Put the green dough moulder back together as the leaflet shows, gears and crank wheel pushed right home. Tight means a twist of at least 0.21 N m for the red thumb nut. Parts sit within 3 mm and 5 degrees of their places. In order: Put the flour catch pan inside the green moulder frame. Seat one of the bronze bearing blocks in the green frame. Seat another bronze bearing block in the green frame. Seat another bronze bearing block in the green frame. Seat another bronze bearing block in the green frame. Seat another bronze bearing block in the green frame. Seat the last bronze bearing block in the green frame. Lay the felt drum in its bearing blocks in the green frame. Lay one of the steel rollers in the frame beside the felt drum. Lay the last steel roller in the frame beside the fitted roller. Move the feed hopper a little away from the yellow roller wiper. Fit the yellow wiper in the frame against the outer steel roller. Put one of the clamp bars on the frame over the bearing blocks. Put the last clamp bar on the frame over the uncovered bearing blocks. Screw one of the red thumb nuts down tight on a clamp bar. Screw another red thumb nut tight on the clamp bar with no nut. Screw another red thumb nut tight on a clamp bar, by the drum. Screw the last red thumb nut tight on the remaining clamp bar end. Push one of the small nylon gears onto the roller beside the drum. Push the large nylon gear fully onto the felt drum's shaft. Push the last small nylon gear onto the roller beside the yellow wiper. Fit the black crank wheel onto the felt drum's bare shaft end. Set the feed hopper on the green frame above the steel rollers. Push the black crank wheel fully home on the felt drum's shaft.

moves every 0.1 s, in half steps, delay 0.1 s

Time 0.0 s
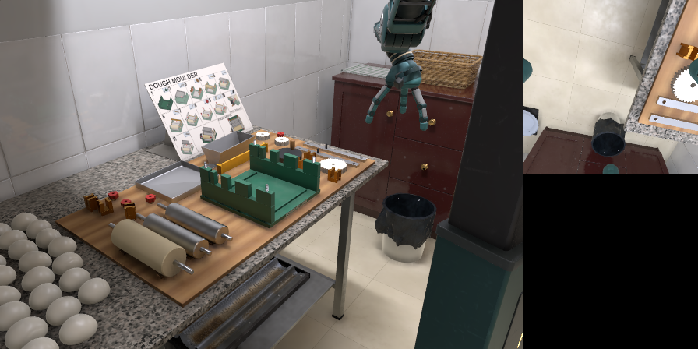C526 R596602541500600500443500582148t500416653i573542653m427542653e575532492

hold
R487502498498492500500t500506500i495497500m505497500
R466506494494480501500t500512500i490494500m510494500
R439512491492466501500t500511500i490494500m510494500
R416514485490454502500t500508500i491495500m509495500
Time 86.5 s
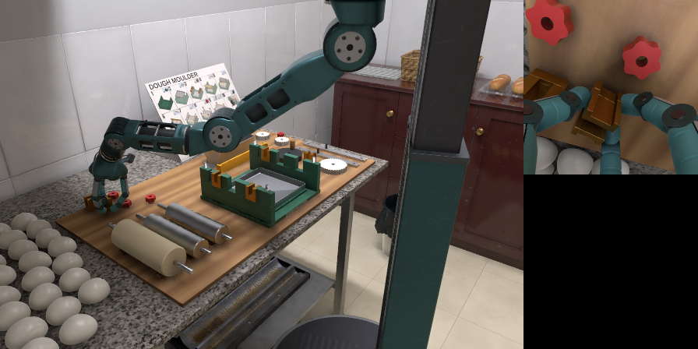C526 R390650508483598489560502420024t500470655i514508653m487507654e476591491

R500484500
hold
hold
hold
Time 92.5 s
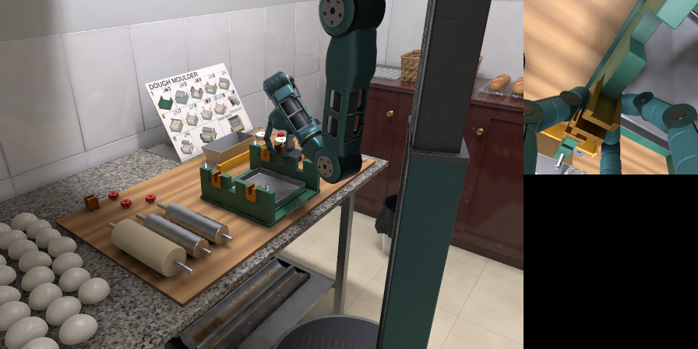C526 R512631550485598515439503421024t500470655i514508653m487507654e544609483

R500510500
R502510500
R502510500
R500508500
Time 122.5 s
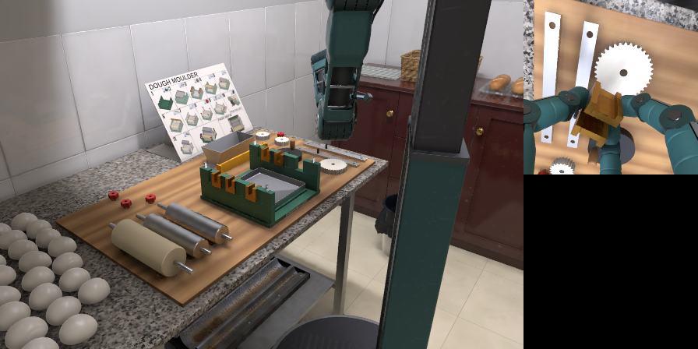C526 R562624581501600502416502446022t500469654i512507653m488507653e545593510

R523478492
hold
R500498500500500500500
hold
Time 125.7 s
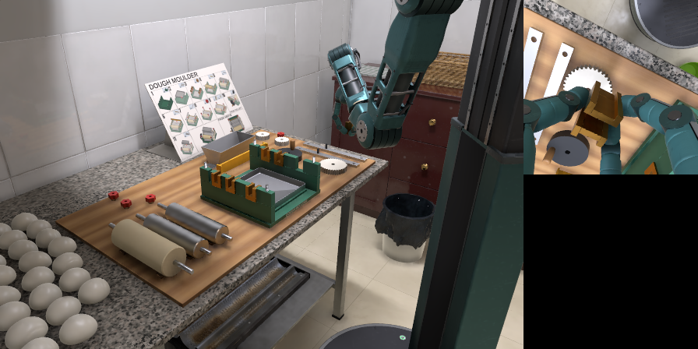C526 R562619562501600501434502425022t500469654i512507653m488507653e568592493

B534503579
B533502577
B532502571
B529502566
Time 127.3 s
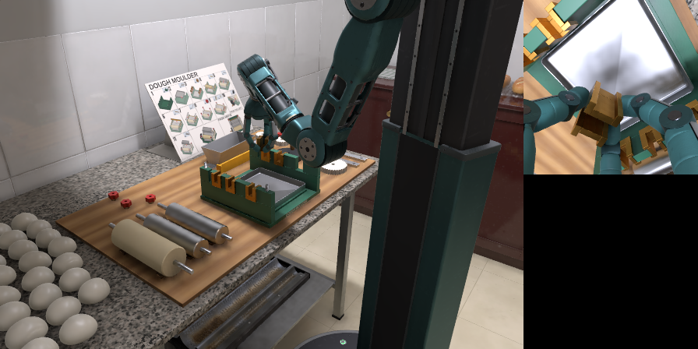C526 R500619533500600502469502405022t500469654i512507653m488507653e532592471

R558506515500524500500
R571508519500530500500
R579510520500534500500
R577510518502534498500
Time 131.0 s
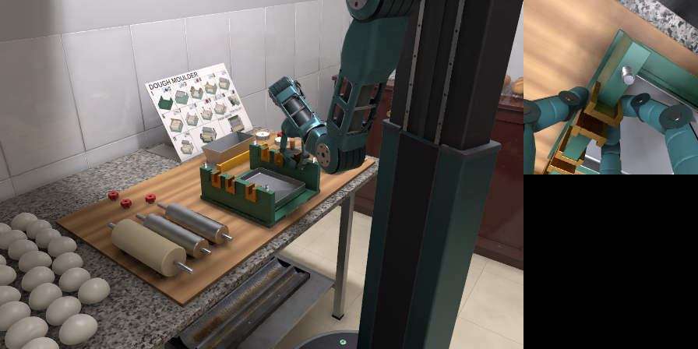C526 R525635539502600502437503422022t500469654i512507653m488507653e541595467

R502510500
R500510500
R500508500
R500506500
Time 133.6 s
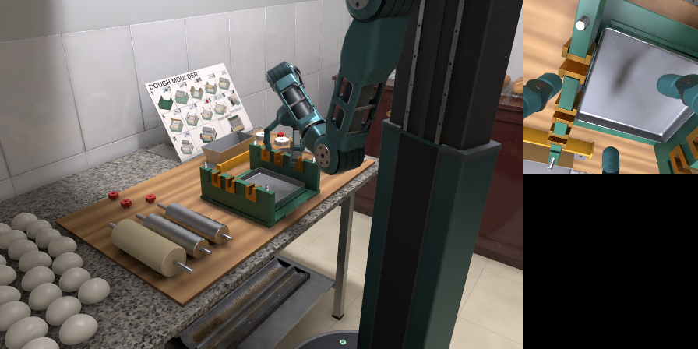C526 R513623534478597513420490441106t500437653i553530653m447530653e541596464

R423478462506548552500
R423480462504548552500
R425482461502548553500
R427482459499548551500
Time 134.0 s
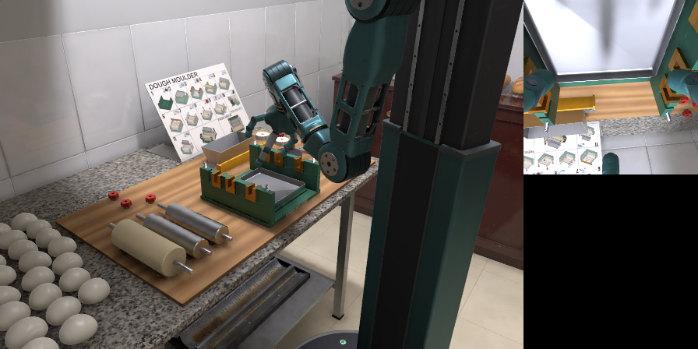C526 R496618526452582530413461470112t500436653i556532653m444532653e543597457

R429482459495548550500
R429484457491548549500
R429486457487550547500
R430492454484552544500
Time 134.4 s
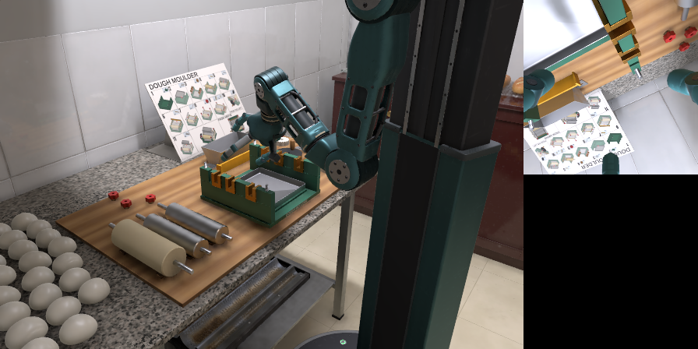C526 R480614517440564548427431502112t500436653i556532653m444532653e545597453

R434500451478554537500
R435510447471554532500
R437518445468554526500
R438526443465556521500
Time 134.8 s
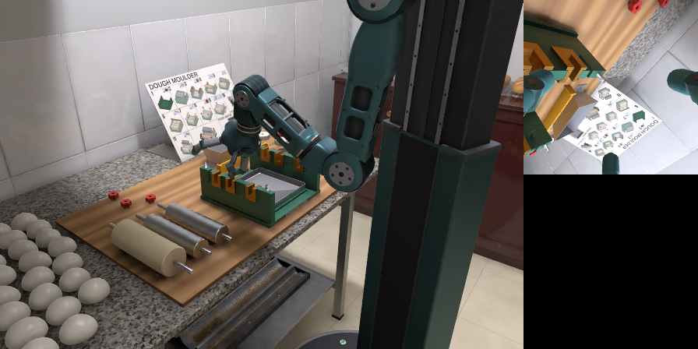C526 R466614507447559561456419539112t500436653i556532653m444532653e540597453

R439528438462556515500
R443530435459556510500
R445528435458556506500
R447526435458556504500
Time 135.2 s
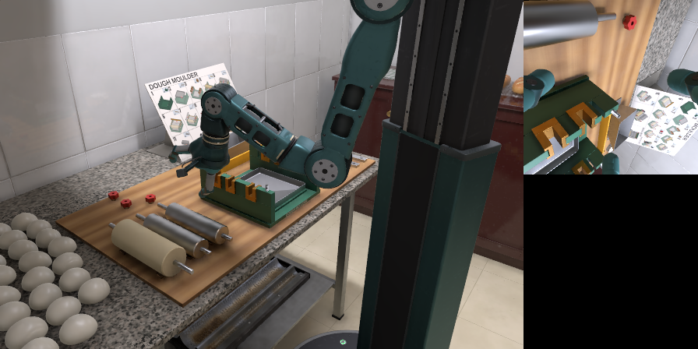C526 R455621494467571562487432572112t500436653i556532653m444532653e527594455

R448524432460556502500
R450524432459556500500
R450524432459556498500
R450526432458556496500
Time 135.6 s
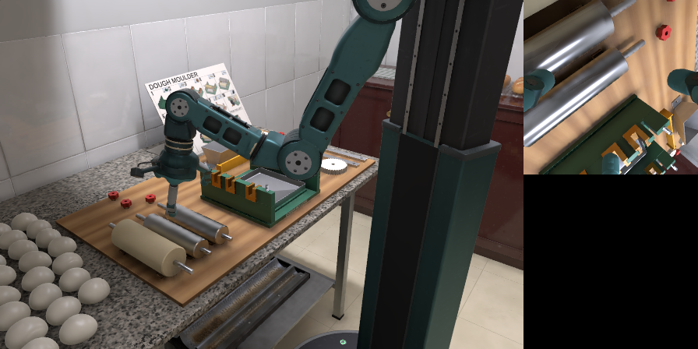C526 R446626480488586550517452586112t500436653i556532653m444532653e517590455

R453526434460556495500
R458524439463552497500
R466518449469542498500
R475514464477532498500
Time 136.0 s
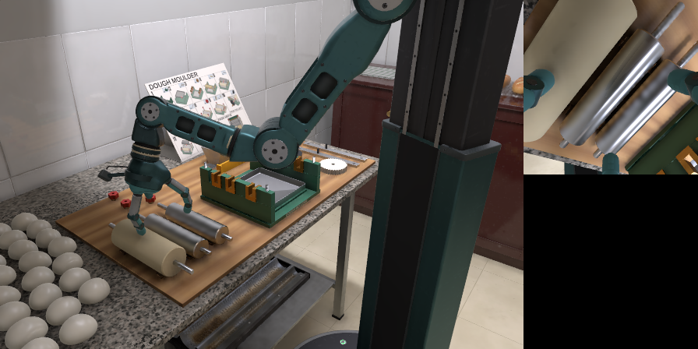C526 R435632464508597522554477581112t500436653i556532653m444532653e504583456

R486508482487518498500
hold
R500500500
hold
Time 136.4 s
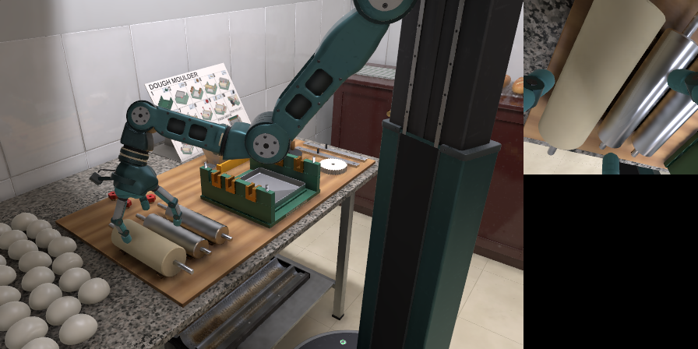C526 R433634460511598513563483576112t500436653i556532653m444532653e502582456

hold
R500508502
R500520502
R500530502
R502536502500500502500
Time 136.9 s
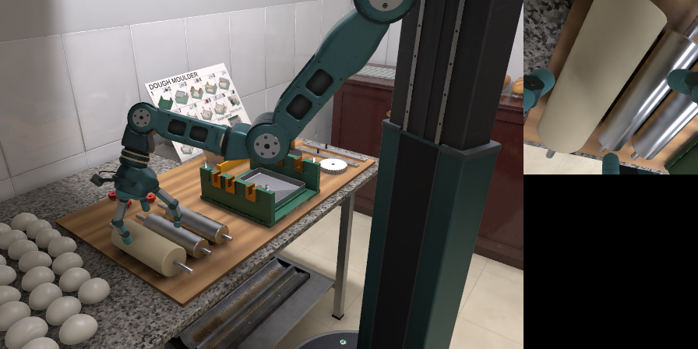C526 R433636460511599513562483576112t500436653i556532653m444532653e502582456

R500540502
R500540502
R500534500
R500530500
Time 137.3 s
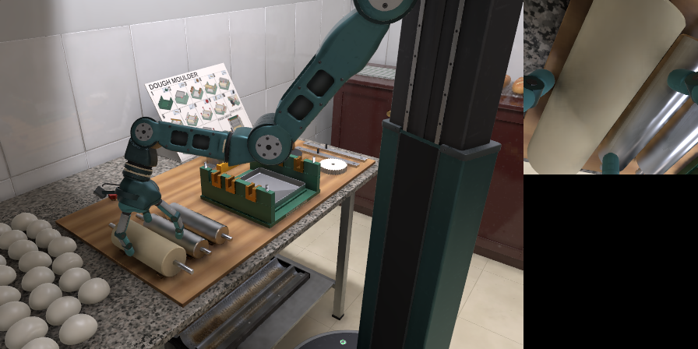C526 R433644461511599513563483576112t500436653i556532653m444532653e503583456

R500524500
R500514500
R500506500
hold
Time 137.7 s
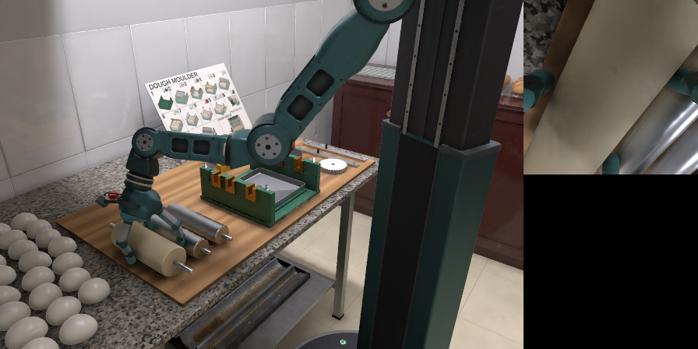C526 R433649461510599513563483576112t500436653i556532653m444532653e503583456

hold
hold
Rt500507500i495497500m505497500
Rt500512500i490494500m510494500
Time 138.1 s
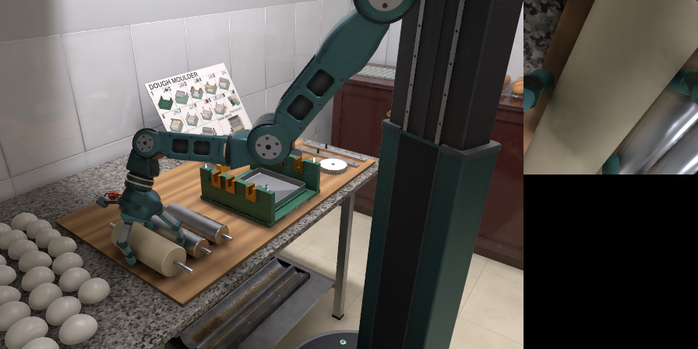C526 R433649461510599513563483576112t500436653i556532653m444532653e503583456

Rt500511500i490494500m510494500
Rt500496500i490494500m510494500
Ri490494500m510494500
R502500502i501500500m510494500
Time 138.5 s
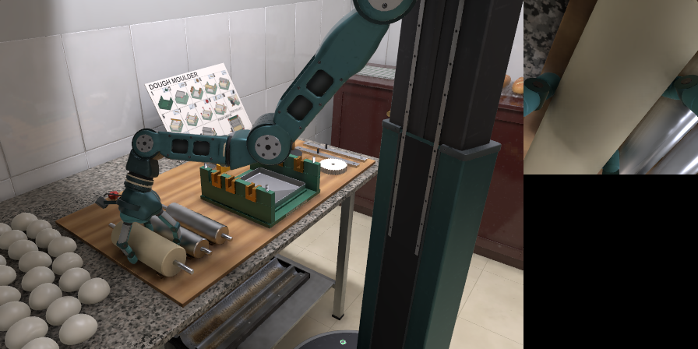C526 R433649460510599513563483576093t500441653i546526653m454526653e503583456

Rm510494500
Rt500515499i487492497m511494497
Rt500528497i470482491m523487491
Rt500537494i461478484m533481484
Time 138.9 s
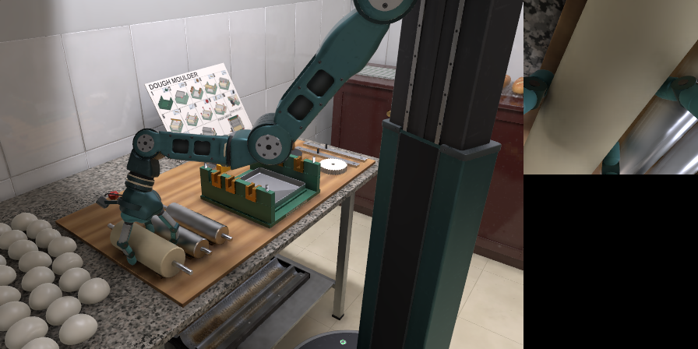C526 R433649461510599513563483576080t500439652i537521651m464521652e503583456

R498490500i469482486m531482486
R498478498i473484488
R500458500500502502500m525486488
R505442507500506502500
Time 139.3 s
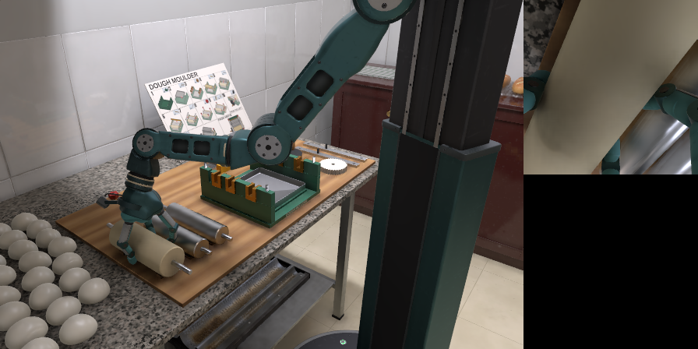C526 R433647461511598513563483576069t500437652i528516650m472516650e504583456

R516426517501512504500
R530422531501520506500
R547428544501528508500
R559440554501534508500
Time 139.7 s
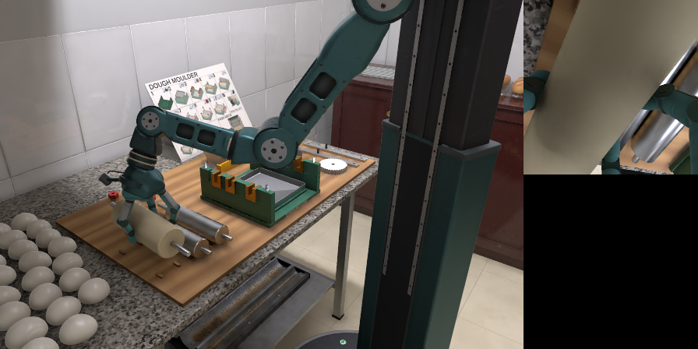C526 R438633465509599514571484568068t500436652i528516650m472516650e510587457

R568448560501538506500
R575456563499542506500
R577462565499544506500
R581468564499544506500
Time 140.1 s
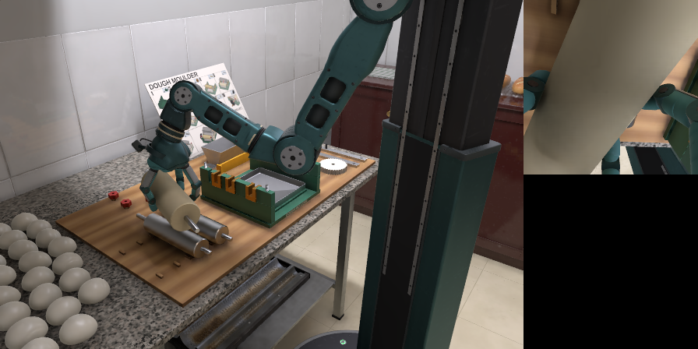C526 R452624478508599511588488545068t500436652i528516650m472516650e522592459

R583472562499544506500
R585476561497544507500
R585480559497546507500
R588486559497548507500
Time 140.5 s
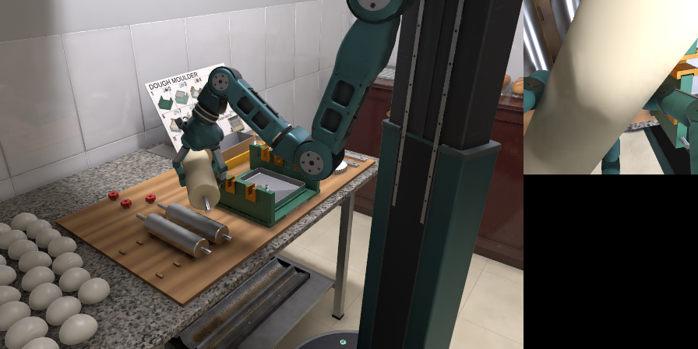C526 R468619490506599508598492519068t500436652i528516650m472516650e530594460

R590492556497548505500
R592496556495548505500
R592498554495550505500
R591502552497550505500
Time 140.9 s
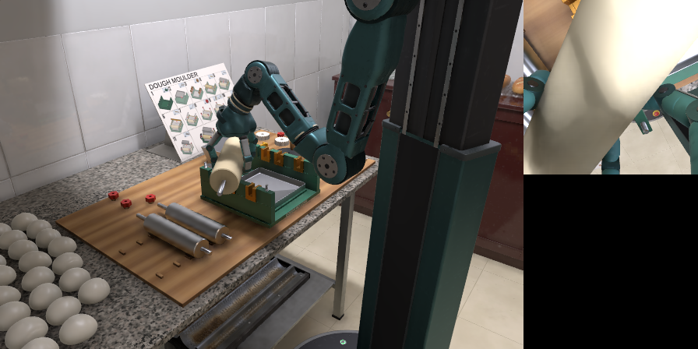C526 R489618503504600502598496479068t500436652i528516650m472516650e542597458

R591506550499548504500
R588508546501546504500
R577508538503540504500
R561508531503532504500
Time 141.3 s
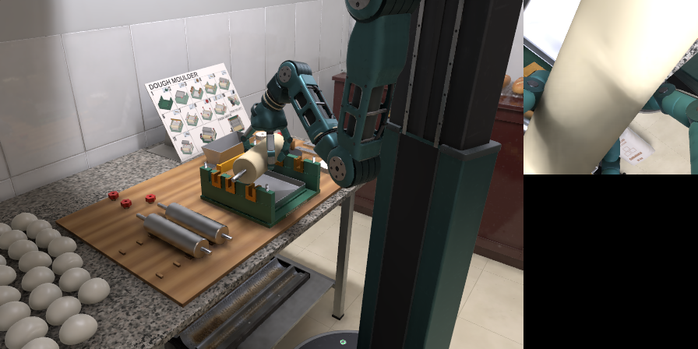C526 R506620512501600499587498450068t500436652i528516650m472516650e547597455

R541506521502520502500
hold
R502496502502502500500
hold
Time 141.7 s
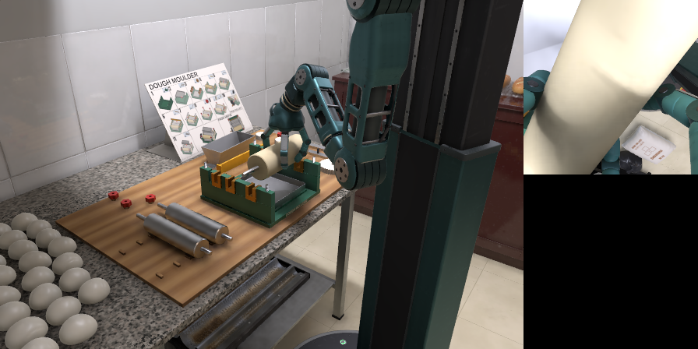C526 R515622516500600499578500437068t500436652i528516650m472516650e549598452

hold
R500496500502500502500
R500498500
R500502500
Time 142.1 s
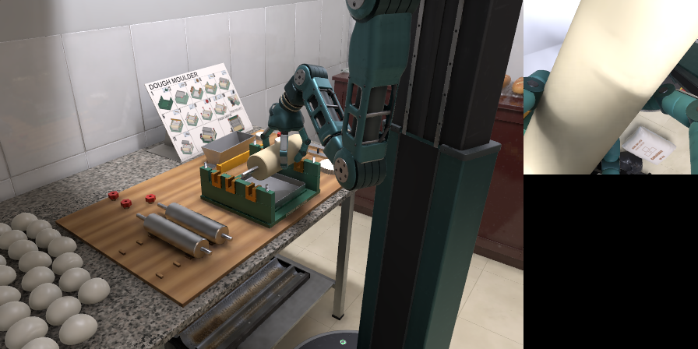C526 R514622517500600500577500437068t500436652i528516650m472516650e549598452

R500504500
R500504500
R498504500
R500506498
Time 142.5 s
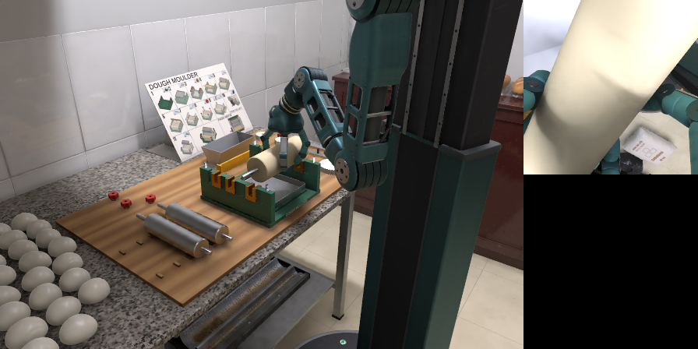C526 R514624517500600500577500437068t500436652i528516650m472516650e549598451

R500506498
R500506500
R500504500
R502506500
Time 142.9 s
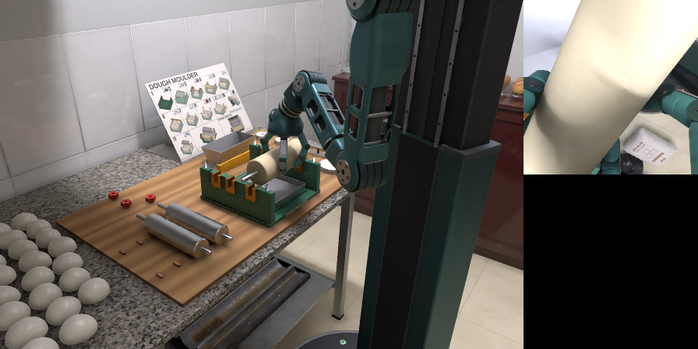C526 R514626517500600500577500437068t500436652i528516650m472516650e550598451

R500504500
R500504500
R500506498
R502506498
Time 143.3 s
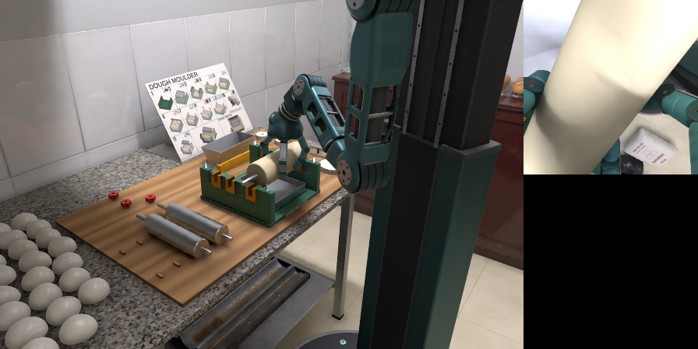C526 R514629517500600500577500437068t500436652i528516650m472516650e550598449

R502506500
R500506500
R500506498
R500504500
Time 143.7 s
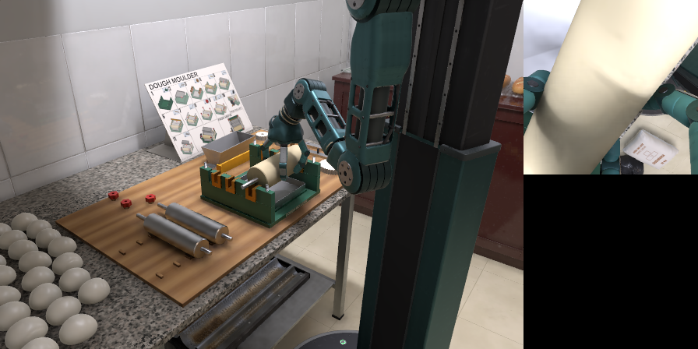C526 R514631517500600500577500437068t500436652i528516650m472516650e551598448

R500504500
R500504500
R502506498
R502506500
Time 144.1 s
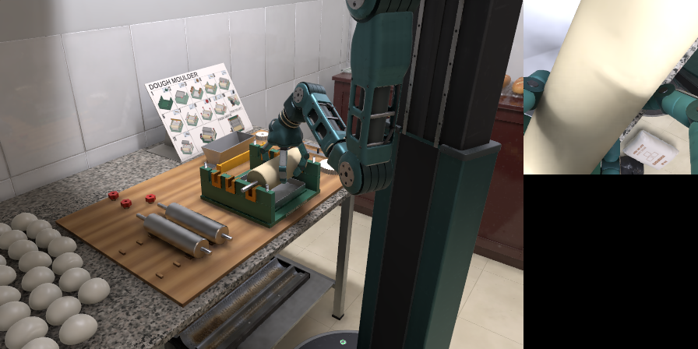C526 R514634517500600500577500437068t500436652i528516650m472516650e551598448

R500506500
R500506500
R500506500
R500504500
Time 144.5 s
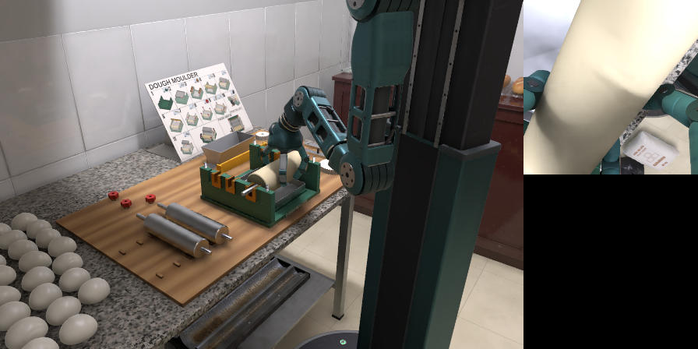C526 R514636517500600500577500436068t500436652i528516650m472516650e551598447

R500504500
R500506500
R500506500
R500504498
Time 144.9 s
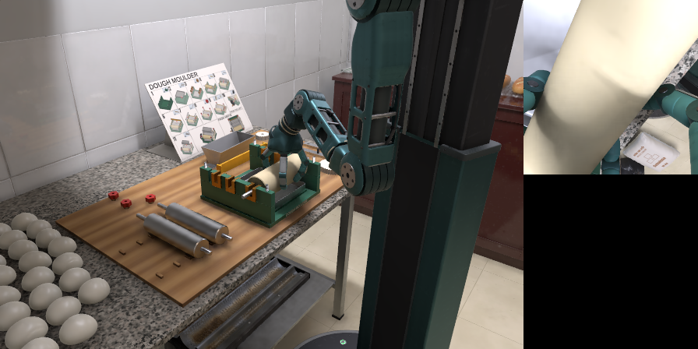C526 R514638517500600500577500437068t500436652i528516650m472516650e552598446

R500502498
hold
R500494500
hold
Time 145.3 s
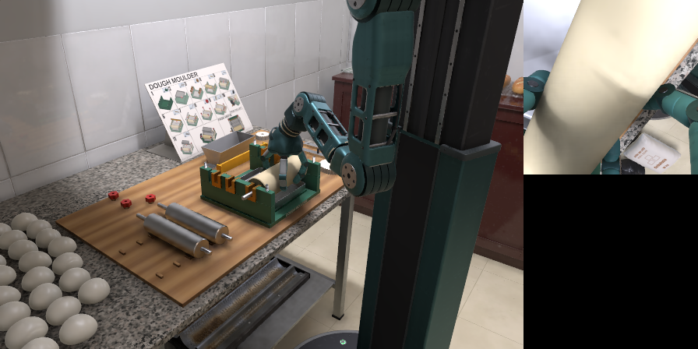C526 R514639517500600500577500436068t500436652i528516650m472516650e552598446

R500496500
hold
hold
hold
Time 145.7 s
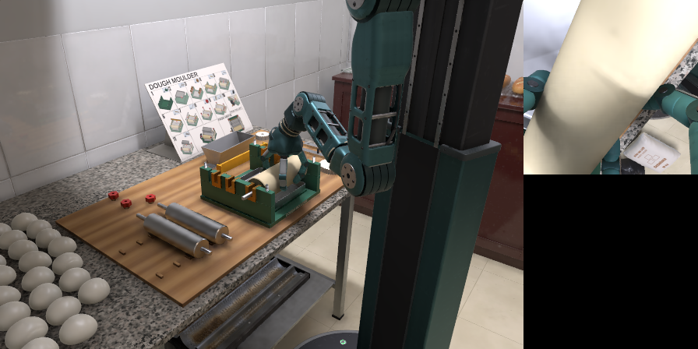C526 R514639517500600500577500437068t500436652i528516650m472516650e552598446

R500500500t500538495
Rt500532498i484491494m517490494
Rt500514502i506503503m494503503
Rt500497501i528516503m472516503
Rt500492500i534519501m467519501
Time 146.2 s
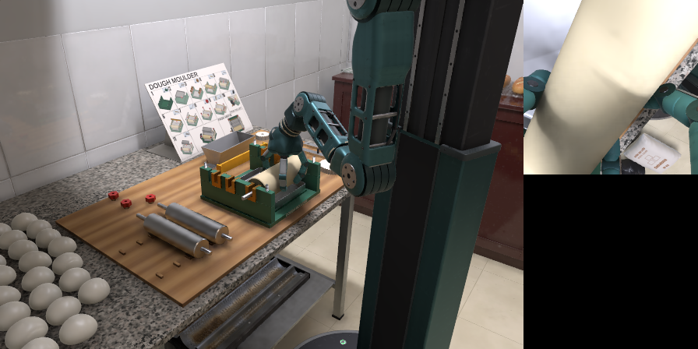C526 R514639517499600501577501437081t500437653i536521653m463521653e552598446

Rt500490500i531518498m469518498
Ri513508498m487508498
Rt500499500i503502499m497502499
Ri498499500m502499500
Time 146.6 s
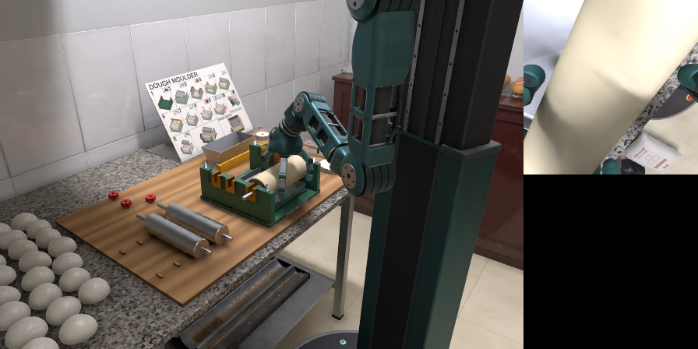C526 R514639517500600501577501437130t500427653i564537652m436537652e552598446

hold
hold
R500490500
R500476498
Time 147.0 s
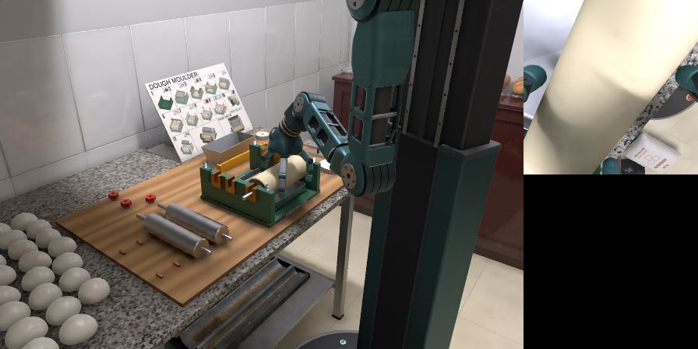C526 R514638517500600500577501437127t500428652i562536652m438536652e552598446

R500460500
R500448500
R500450500
R500460500
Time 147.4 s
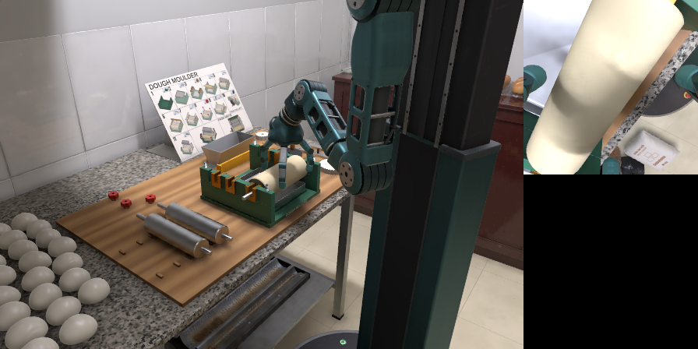C526 R514630517500600501577501437127t500428652i562536652m438536652e551598448

R500474500
hold
hold
hold
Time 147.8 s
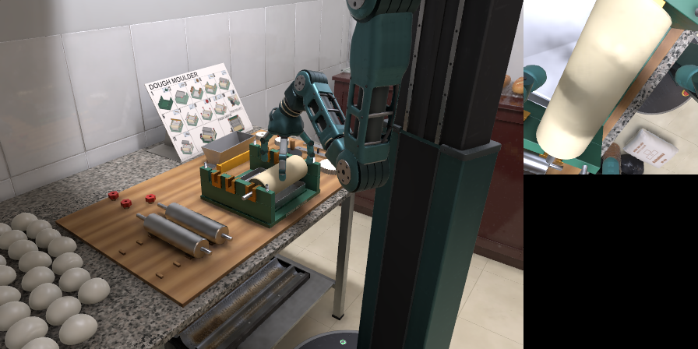C526 R514625517500600501577501437127t500428652i562536652m438536652e550598450

R483488495500486500500t500503500i496498500m504498500
R463476489502470502500t500508500i491495500m509495500
R442470483503454504500t500511500i489494500m511494500
R426470475501442506500t500509500i489494500m511494500
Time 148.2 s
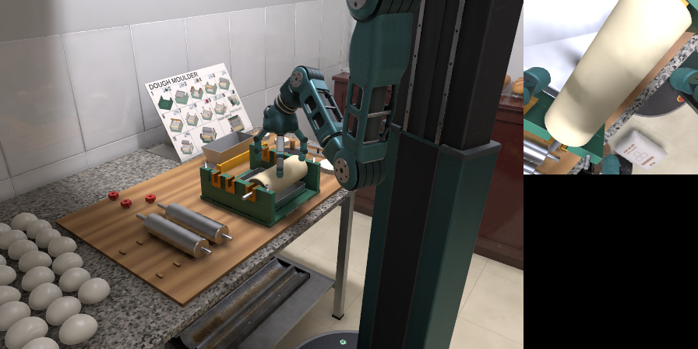C526 R507621514498600502588502453109t500436653i554531652m446531652e548598454

R415478471502434510500t500506500i489494500m511494500
R409486468500430512500t500504500i495497500m505497500
R406496465499428515500t500506500i496498500m504498500
R407506461499428516500t500508500
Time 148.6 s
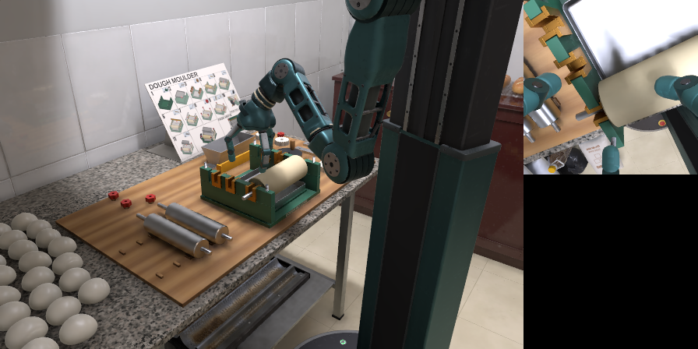C526 R488618508491600500600509502091t500444653i546526652m454526652e542596461

R411516458497430517500t500503500i489494499m510494499
R415526457495432517500i499499500m501499500
R421540458493436516500t500504500i496498500m504498500
R427556457491442516500t500502500i504502501m496502501
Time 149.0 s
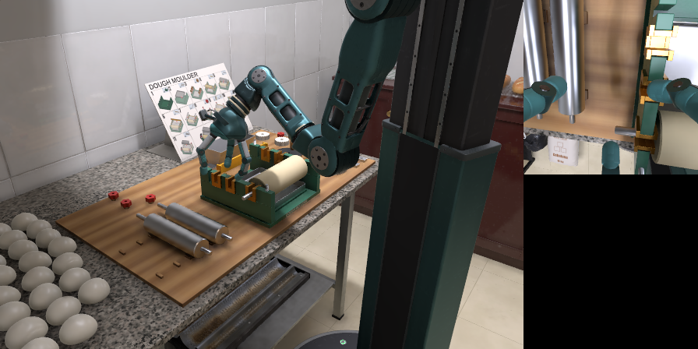C526 R469623499482598490585520549080t500448653i541523652m459524652e535594466

R440568461488450514500
R452574464488458512500
R466566472488470510500
R476550480491480508500
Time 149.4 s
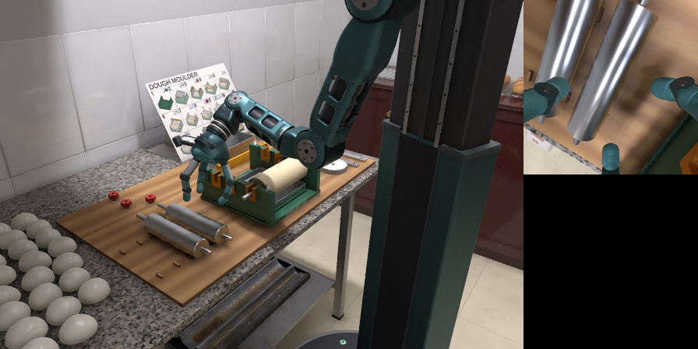C526 R459636491479595478565531569083t500449653i543525653m457525653e530593469

R488526488495488505500
hold
R500500500500500500500
hold
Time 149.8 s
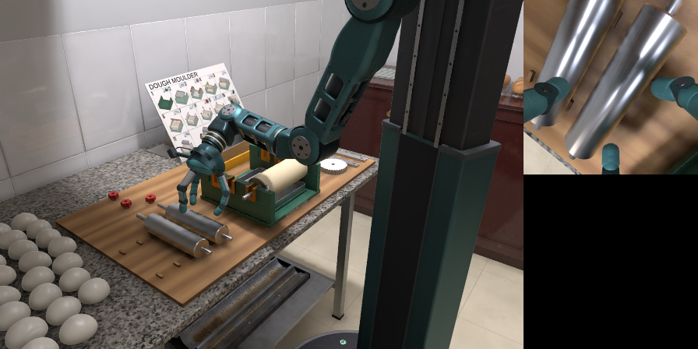C526 R457641489478594473559535573084t500449653i543525653m456525653e527591471

R500502500
R500510502
R500520502
R500530502502502500500
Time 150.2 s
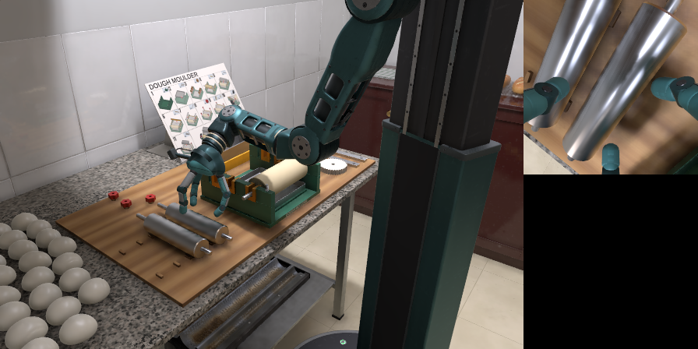C526 R457643489478594473559535573084t500449653i543525653m456525653e527591472

R500536500
R500536500
R500532500
R500524502
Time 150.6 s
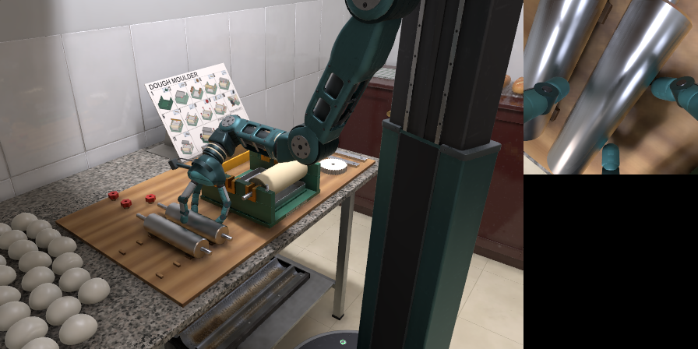C526 R457650489479594474560534573084t500449653i543525653m456525653e527591472

R502516500
R500508500
hold
hold
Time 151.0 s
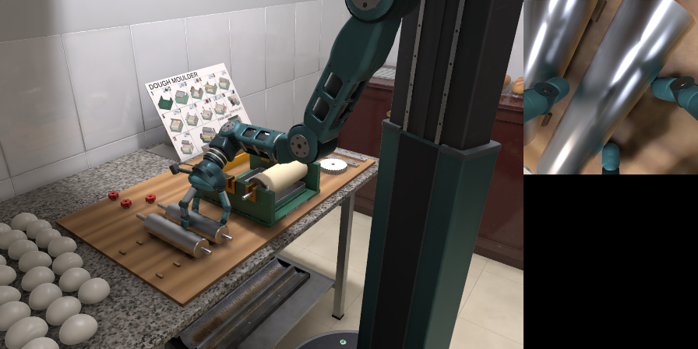C526 R457653489478594474560534573084t500449653i543525653m456525653e526591472

Rt500503500i498499500m502499500
Rt500508500i493496500m507496500
Rt500512500i490494500m510494500
Rt500512500i489494500m510494500
Rt500498500i489494500m511494500
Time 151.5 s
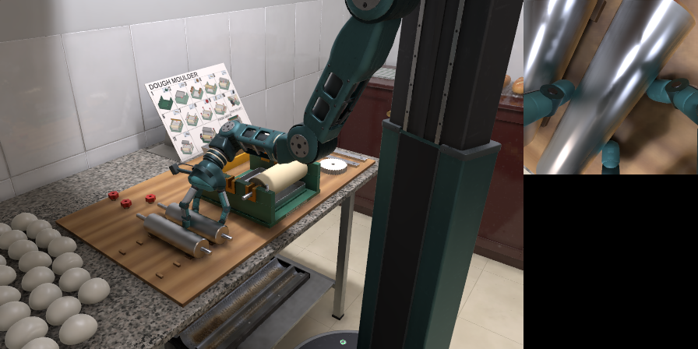C526 R457653489478594474560534573067t500457653i536521653m464521653e526591472

Ri490494500m511494500
Rt500514497i487493496m512493496
Rt500528492i477487488m523487488
R500496498t500536487i468482480m531482480
